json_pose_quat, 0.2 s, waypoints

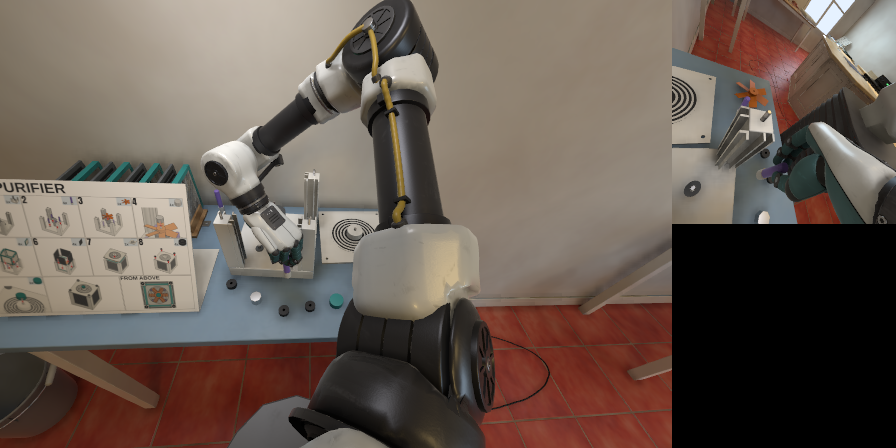R 295 -367 150, 1 0 -100, -100 9 -1, 8, tips 16 32 124, 24 54 125, 7 56 125, -10 42 57, -22 41 51. Base. Head -64 42. Camera 76 -80 610, 26 -66 -70, -89 -44 9
{"arm": {"position": [0.295, -0.367, 0.150], "rotation": [0.003, -0.673, 0.739, -0.003], "gripper": 0.008, "thumb": [0.016, 0.032, 0.124], "index": [0.024, 0.054, 0.125], "middle": [0.007, 0.056, 0.125], "ring": [-0.010, 0.042, 0.057], "little": [-0.022, 0.041, 0.051]}, "base": [0.000, 0.000, 0.000], "head": [-1.115, 0.734]}

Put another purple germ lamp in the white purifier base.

{"arm": {"position": [0.313, -0.374, 0.196], "rotation": [0.003, -0.689, 0.724, -0.002], "gripper": 0.000, "thumb": [0.016, 0.042, 0.122], "index": [0.023, 0.051, 0.124], "middle": [0.006, 0.051, 0.123], "little": [-0.022, 0.042, 0.051]}, "head": [-1.113, 0.733]}
